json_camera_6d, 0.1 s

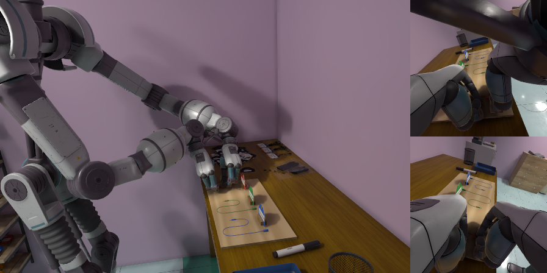R 42 208 1141, 35 86 36, 0 38 -92, 0, tips 24 47 133, 28 66 135, 9 55 81. L 84 199 1153, -16 98 12, -37 -18 91, 0, tips 24 -50 132, 28 -65 136, 9 -55 82. Base. Camera 535, -8 -96 -28
{"right": {"position": [0.042, 0.208, 1.141], "rotation": [0.935, -0.328, -0.132, 0.004, 0.384, -0.923], "gripper": 0.000, "thumb": [0.024, 0.047, 0.133], "index": [0.028, 0.066, 0.135], "middle": [0.009, 0.055, 0.081]}, "left": {"position": [0.084, 0.199, 1.153], "rotation": [-0.914, -0.101, -0.394, -0.373, -0.178, 0.911], "gripper": 0.000, "thumb": [0.024, -0.050, 0.132], "index": [0.028, -0.065, 0.136], "middle": [0.009, -0.055, 0.082]}, "base": [0.000, 0.000, 0.000]}

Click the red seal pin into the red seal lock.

{"right": {"position": [0.042, 0.208, 1.141], "rotation": [0.936, -0.328, -0.132, 0.004, 0.384, -0.923], "gripper": 0.000, "thumb": [0.024, 0.050, 0.131], "index": [0.028, 0.064, 0.134], "middle": [0.009, 0.055, 0.081]}, "left": {"position": [0.084, 0.201, 1.157], "rotation": [-0.908, -0.095, -0.408, -0.386, -0.189, 0.903], "gripper": 0.000, "thumb": [0.024, -0.052, 0.132], "index": [0.029, -0.060, 0.133], "middle": [0.009, -0.055, 0.082]}, "base": [0.000, 0.000, 0.000]}
